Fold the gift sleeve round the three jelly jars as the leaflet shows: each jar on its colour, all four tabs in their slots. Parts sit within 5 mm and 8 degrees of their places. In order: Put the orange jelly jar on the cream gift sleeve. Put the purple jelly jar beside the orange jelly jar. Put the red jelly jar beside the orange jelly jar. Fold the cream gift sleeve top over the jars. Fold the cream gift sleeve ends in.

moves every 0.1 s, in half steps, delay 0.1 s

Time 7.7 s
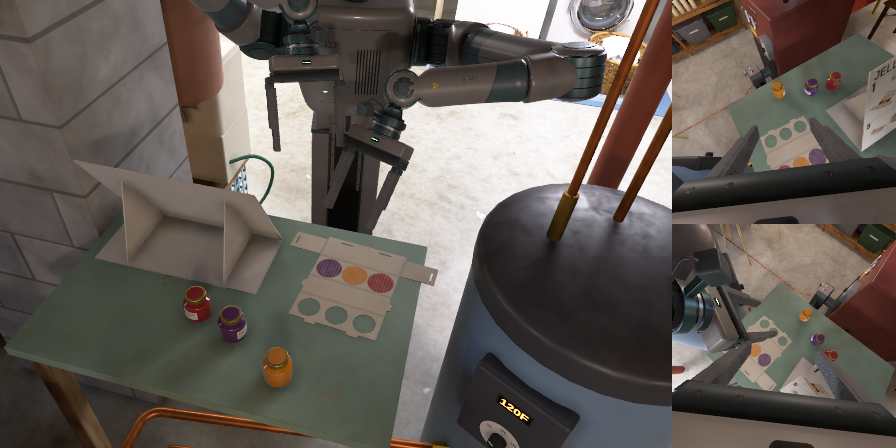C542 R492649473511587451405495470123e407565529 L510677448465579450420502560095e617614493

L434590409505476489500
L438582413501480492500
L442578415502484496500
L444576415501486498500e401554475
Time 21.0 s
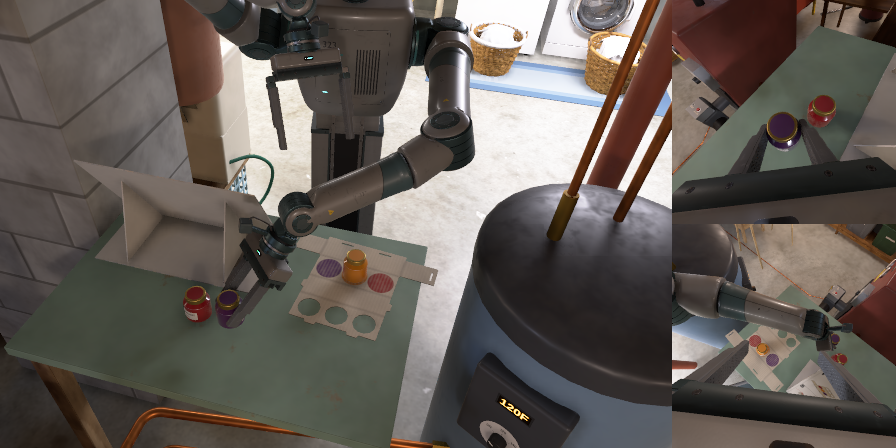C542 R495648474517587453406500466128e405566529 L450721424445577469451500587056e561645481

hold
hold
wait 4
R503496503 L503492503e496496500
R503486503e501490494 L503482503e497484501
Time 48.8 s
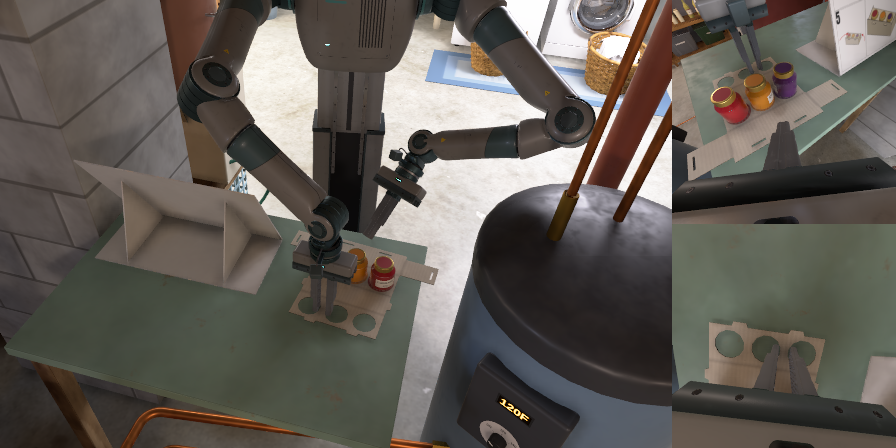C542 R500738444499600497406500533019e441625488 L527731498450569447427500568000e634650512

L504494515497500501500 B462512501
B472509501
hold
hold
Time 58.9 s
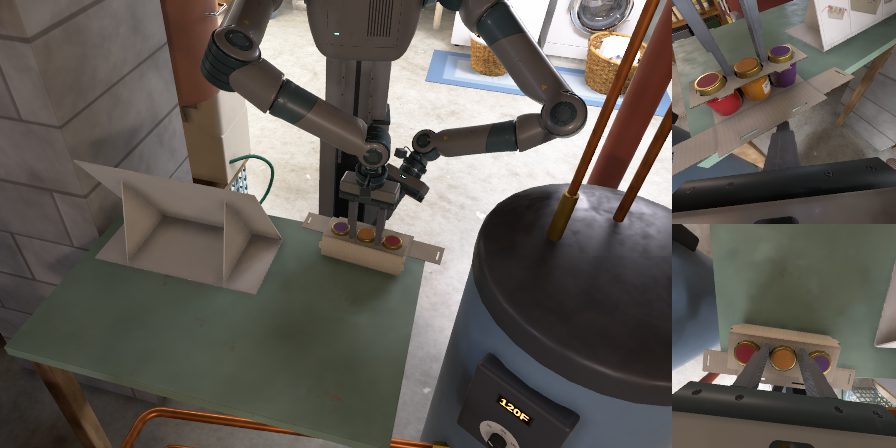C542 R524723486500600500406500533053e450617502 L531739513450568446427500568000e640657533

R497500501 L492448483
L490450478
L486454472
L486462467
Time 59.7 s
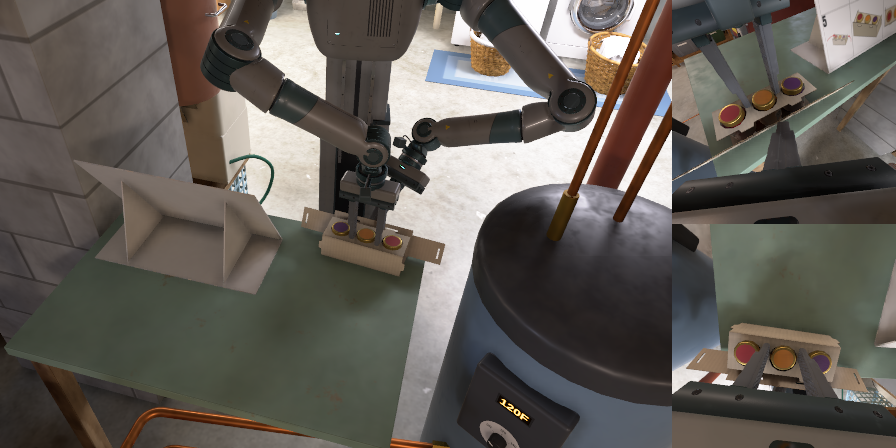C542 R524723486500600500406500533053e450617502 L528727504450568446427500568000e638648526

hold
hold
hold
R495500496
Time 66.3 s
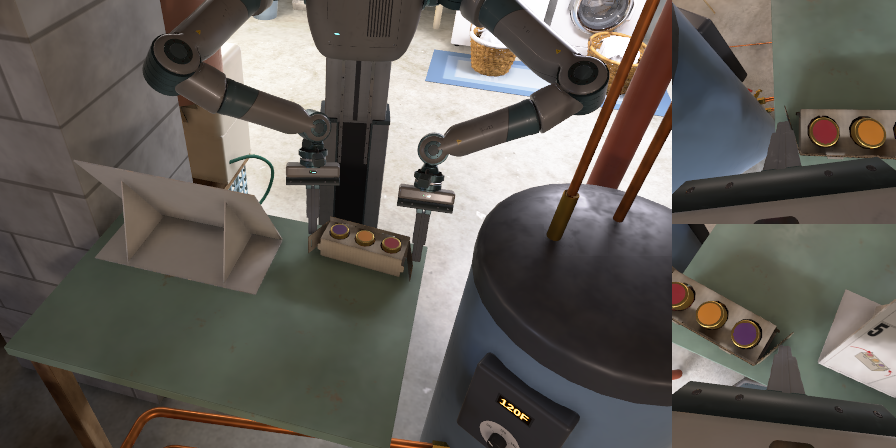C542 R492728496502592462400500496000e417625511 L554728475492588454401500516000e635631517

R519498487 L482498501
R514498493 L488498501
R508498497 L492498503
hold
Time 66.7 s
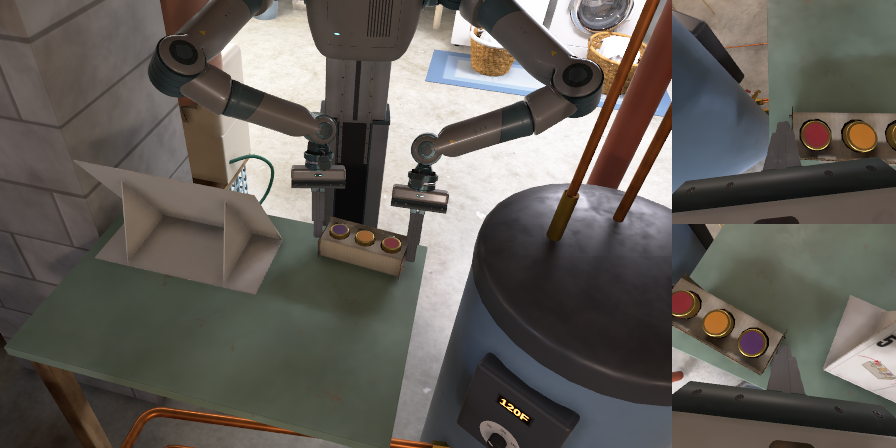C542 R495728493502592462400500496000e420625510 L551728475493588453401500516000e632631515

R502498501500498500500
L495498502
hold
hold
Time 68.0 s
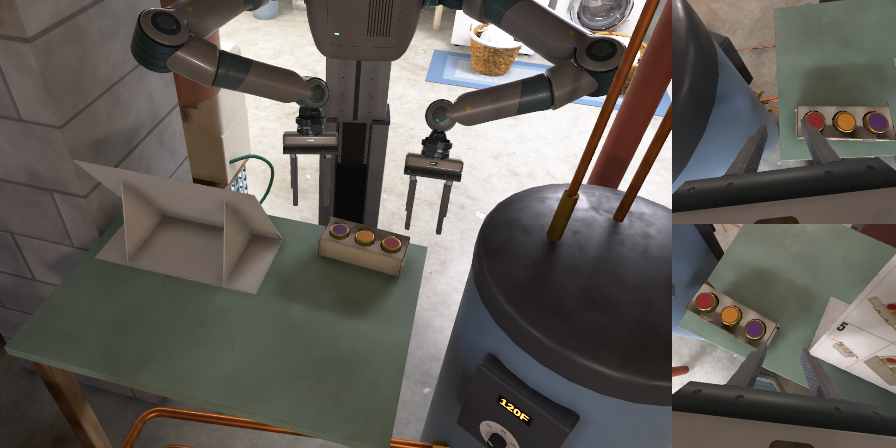C542 R490706503503592461400501495064e413609512 L557707483492588453401500517064e643617520

R499450517 L503452519
R500470511 L501470512
R499486506
hold
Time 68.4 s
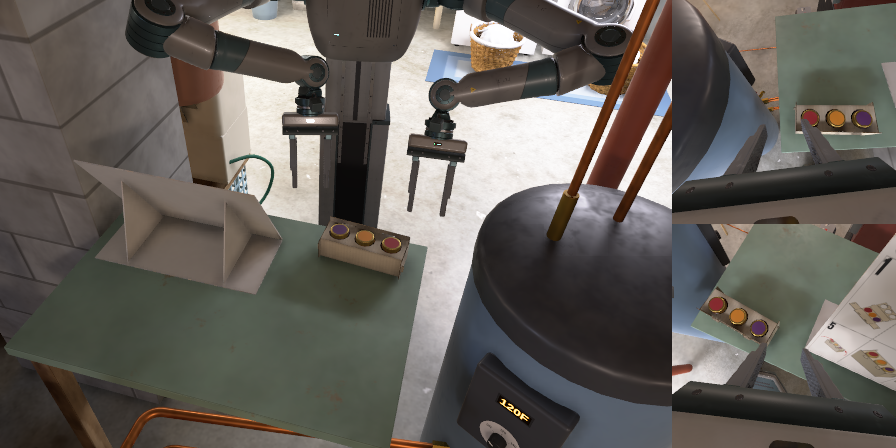C542 R490698505502592461400501495064e412604512 L558699486492588453401500517064e644614520

hold
hold
hold
hold
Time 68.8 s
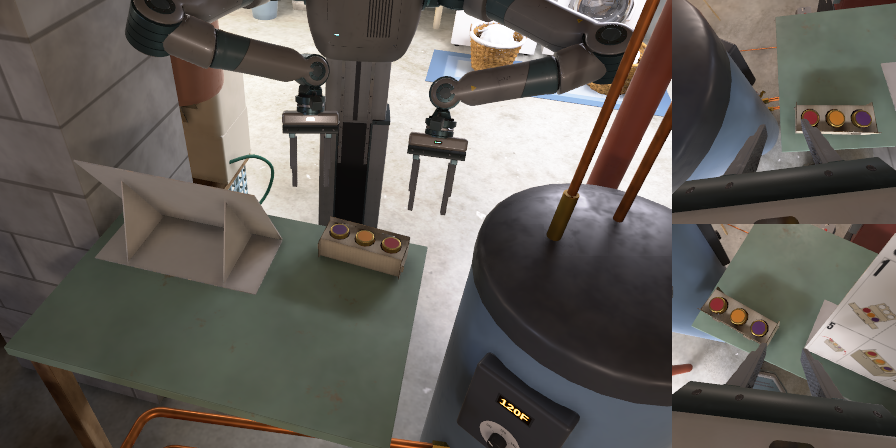C542 R490698505502592462400500495064e412604512 L558699486492588453401500516064e644613520

hold
hold
hold
hold
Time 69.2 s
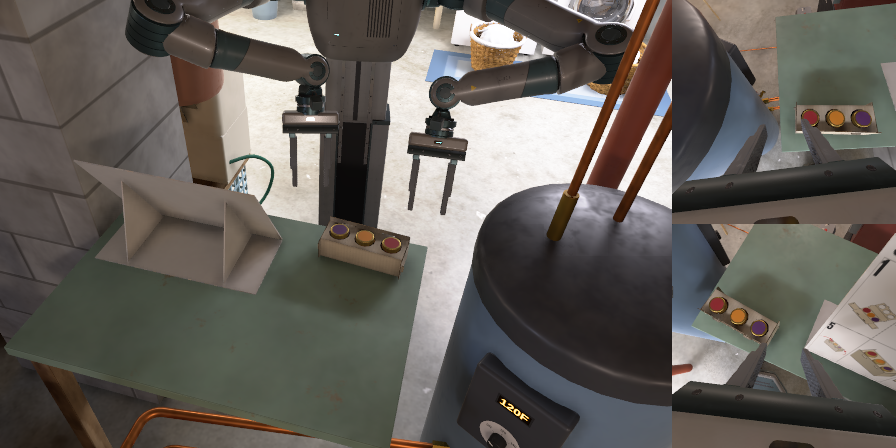C542 R490698505502592462400500495064e412604512 L558699486492588453401500516064e644613520

done
